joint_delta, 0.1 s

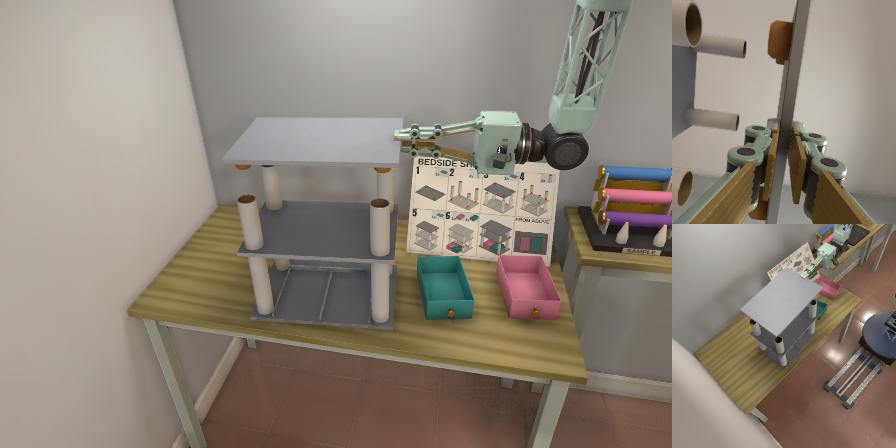R joints 61 48 127 -65 -89 -86, 655 -495 462, 100 7 1, -1 0 100, 10. Torso joints 219. Base. Camera 554 497 876, 22 -81 -54, -97 -23 -5

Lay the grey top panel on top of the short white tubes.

R498527496503480480490
